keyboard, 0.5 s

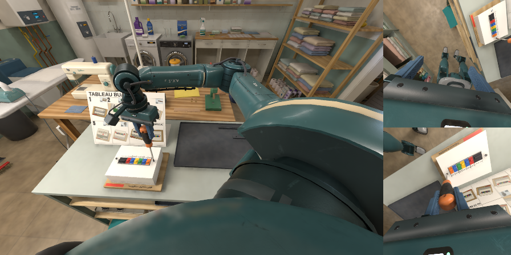R -166 361 337, -1 100 0, -96 -1 28, 33. L -335 163 25, 0 100 0, 70 1 71, 109. Base. Head -45 44. Camera 625, 0 70 72, 100 0 0

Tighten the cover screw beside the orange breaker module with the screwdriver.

R> d2 r1 s4 k1 e62 x32
